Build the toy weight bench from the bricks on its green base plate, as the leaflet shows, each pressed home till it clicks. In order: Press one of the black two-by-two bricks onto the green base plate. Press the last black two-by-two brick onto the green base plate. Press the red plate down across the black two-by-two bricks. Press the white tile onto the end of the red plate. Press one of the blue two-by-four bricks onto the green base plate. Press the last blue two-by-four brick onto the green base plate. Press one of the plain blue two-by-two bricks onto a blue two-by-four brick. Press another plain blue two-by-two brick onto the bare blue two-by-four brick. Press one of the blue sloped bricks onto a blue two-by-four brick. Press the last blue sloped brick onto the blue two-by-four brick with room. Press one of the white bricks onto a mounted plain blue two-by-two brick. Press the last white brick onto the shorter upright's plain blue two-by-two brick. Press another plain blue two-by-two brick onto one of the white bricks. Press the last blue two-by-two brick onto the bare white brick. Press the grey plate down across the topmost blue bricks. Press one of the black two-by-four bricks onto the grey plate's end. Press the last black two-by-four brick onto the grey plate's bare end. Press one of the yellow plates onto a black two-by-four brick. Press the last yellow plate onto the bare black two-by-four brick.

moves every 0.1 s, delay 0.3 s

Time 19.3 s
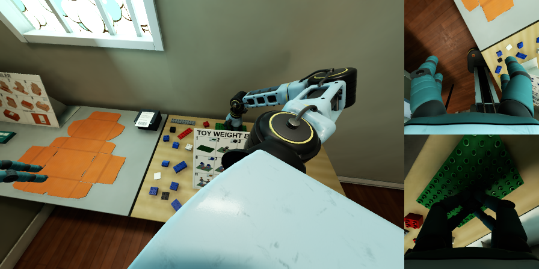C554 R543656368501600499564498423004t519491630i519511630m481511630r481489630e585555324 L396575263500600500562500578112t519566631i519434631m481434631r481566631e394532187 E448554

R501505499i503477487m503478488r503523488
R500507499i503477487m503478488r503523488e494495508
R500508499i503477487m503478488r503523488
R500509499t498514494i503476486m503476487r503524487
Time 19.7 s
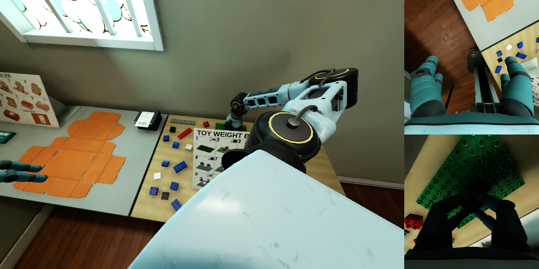C554 R543657367500600501563500422004t519491630i519511630m481511630r481489630e585555323 L396575263500600500562500578112t519566631i519434631m481434631r481566631e394532187 E448554

R500509499t498516492i503473483m503474484r503527484
R500507499t499520489i500471482m500471482r500529482
R500503499t499521488i500470481m500470481r500530481
R501500499r500530481
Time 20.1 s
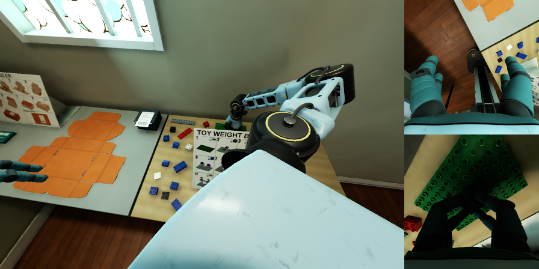C554 R543659368500600501563501422004t519491630i519511630m481511630r481489630e584554326 L396575263500600500562500578112t519566631i519434631m481434631r481566631e394532188 E448554

R501499499t499520489
hold
hold
hold
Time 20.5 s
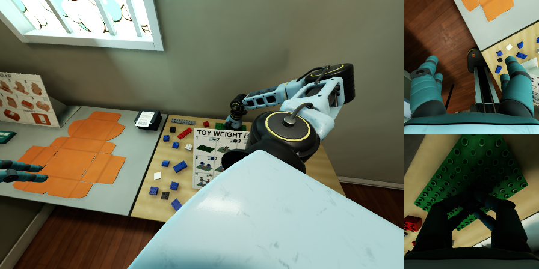C554 R543659368500600501563501422003t520492630i519511630m481510630r481489630e584554326 L396575263500600500562500578112t519566631i519434631m481434631r481566631e394532188 E448554

R500499499t499510495i500484492m500484492r500516492
R500498499t499500500i500500499m500501500r500501500
Rt500498500i500502500m500502500r500498500
R500498499t500496500i500503500m500503500r500496500
R500497498t500492500i500506500m500506500r500493500
R500495498t499491500i500507500m500507500r500492500
R500484499t499493501r500495501
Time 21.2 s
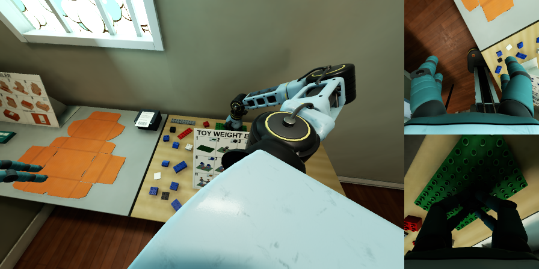C554 R543659368500600501563500422008t520490630i519514631m481513630r481487630e584554325 L396575263500600500562500578112t519566631i519434631m481434631r481566631e394532187 E448554

R499472499t499497501i500502501m500502501r500498501
R492465500500504500500
R482466500500509500500t499498500i500502500m500502500r500498500
R465472502500518500500m500502500
